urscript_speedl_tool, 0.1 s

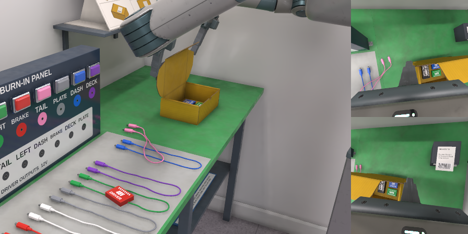R 107 437 1695, -35 93 -11, 40 25 88, 0. L -46 437 1365, -15 93 34, 41 -25 88, 0. Base. Camera 629, 3 40 91, 100 -7 0

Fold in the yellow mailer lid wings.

speedl(in_tool([-0.068, -0.007, -0.017, 0.00, 0.00, 0.00]), a=5) # right
rq_move(255) # right
speedl(in_tool([-0.069, 0.008, -0.006, 0.00, 0.00, 0.00]), a=5) # left
rq_move(253) # left
set_base([0.000, 0.000, 0.00])
